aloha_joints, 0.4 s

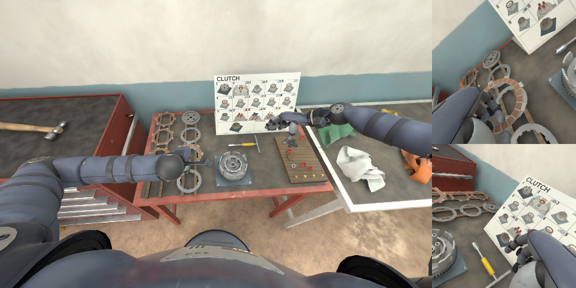R joints 81 58 -102 88 131 -35 -36, 555 -210 968, -14 33 -93, 72 68 14, 54, tips 15 0 124, 15 94 125, 6 44 74, -10 40 66, -21 39 60. L joints 47 46 -83 132 15 -92 91, 407 143 909, 0 0 -100, -99 -15 0, 6, tips 18 -32 107, 18 -60 108, 6 -45 63, -10 -43 56, -22 -42 51. Torso joints 775. Base. Camera 123 6 1476, 58 5 -82, 8 -100 0
[0.819, 0.803, -1.446, 2.297, 0.256, -1.605, 1.587, 0.06, 0.018, -0.032, 0.107, 0.018, -0.060, 0.108, 0.006, -0.045, 0.063, -0.010, -0.043, 0.056, -0.022, -0.042, 0.051, 1.406, 1.004, -1.783, 1.539, 2.280, -0.608, -0.634, 0.56, 0.015, 0.000, 0.124, 0.015, 0.094, 0.125, 0.006, 0.044, 0.074, -0.010, 0.040, 0.066, -0.021, 0.039, 0.060, 0.775, 0.000, 0.000, 0.000]

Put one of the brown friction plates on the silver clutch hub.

[0.811, 0.446, -1.494, 2.189, 0.201, -1.841, 1.656, 0.00, 0.018, -0.040, 0.102, 0.020, -0.051, 0.103, 0.006, -0.045, 0.063, -0.010, -0.043, 0.056, -0.022, -0.042, 0.051, 1.408, 1.005, -1.783, 1.540, 2.280, -0.609, -0.632, 0.56, 0.015, 0.000, 0.124, 0.015, 0.094, 0.125, 0.006, 0.043, 0.074, -0.010, 0.040, 0.066, -0.021, 0.039, 0.060, 0.774, 0.000, 0.000, 0.000]
